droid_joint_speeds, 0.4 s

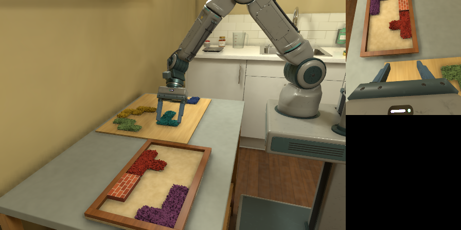R joints -22 35 -14 111 -116 -49 50, 525 218 87, -1 58 -82, 100 2 0, 73. Torso joints 496. Base. Camera 222 1031 469, 31 -87 -39, -95 -32 -2

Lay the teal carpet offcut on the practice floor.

[0.36, 0.15, -0.17, -0.26, -0.22, -0.34, -0.16, 0.33, 0.000, 0.000, 0.000, 0.000]
